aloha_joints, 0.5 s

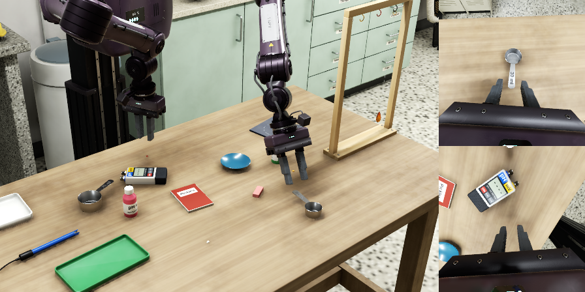R joints 102 28 -125 140 -62 -15 90, 246 -118 94, 0 0 -100, -97 -26 0, 22. L joints 90 9 -123 66 -36 -7 131, 666 13 66, 47 -17 -87, -35 -94 0, 36. Torso joints 765. Base. Camera 1375 -1123 922, -56 66 -50, 76 65 1
[1.571, 0.154, -2.151, 1.144, -0.635, -0.119, 2.291, 0.33, 1.775, 0.488, -2.186, 2.441, -1.089, -0.262, 1.573, 0.20, 0.765, 0.000, 0.000, 0.000]

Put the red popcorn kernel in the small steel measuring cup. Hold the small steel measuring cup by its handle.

[1.564, 0.152, -2.153, 1.138, -0.628, -0.120, 2.289, 0.33, 1.622, 0.316, -2.258, 2.345, -1.016, -0.418, 1.325, 0.20, 0.767, 0.000, 0.000, 0.000]
